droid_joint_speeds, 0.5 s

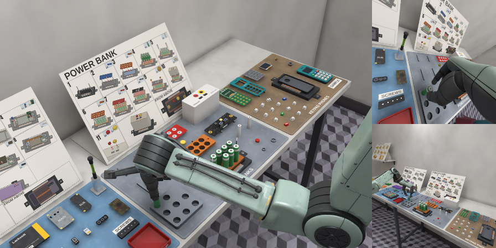R joints -32 4 99 -34 -88 64, 538 162 904, 0 0 -100, 82 -58 0, 13, tips 20 34 149, 20 79 150, 8 52 89, -13 49 80. Torso joints 780. Base. Camera -53 497 1665, 62 -46 -64, -62 -79 -3

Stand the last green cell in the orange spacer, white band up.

[0.00, 0.00, -0.06, 0.00, 0.06, 0.04, 0.89, 0.000, 0.000, 0.000, 0.000, 0.000, 0.000, 0.000, 0.000, 0.000, 0.000, 0.000, 0.000, 0.000, 0.000, 0.000, 0.000]
